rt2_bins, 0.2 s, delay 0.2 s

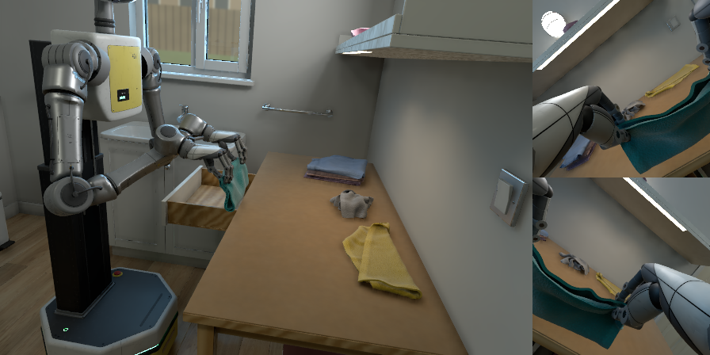R 532 -128 956, 54 0 -84, 84 0 54, 1, tips 16 37 135, 25 55 136, 2 54 136, -12 50 131. L 531 79 957, 54 0 -84, -84 0 -54, 2, tips 16 -38 135, 25 -56 136, 8 -57 137, -11 -51 132. Base. Camera 790 -1228 1363, -11 94 -33, 99 14 8

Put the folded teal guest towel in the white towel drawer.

0 128 128 128 128 128 128 255 128 128 128 128 128 128 128 128 128 128 128 128 128 128 128 128 128 128 255 128 128 128 128 128 128 128 128 128 128 128 128 119 175 128
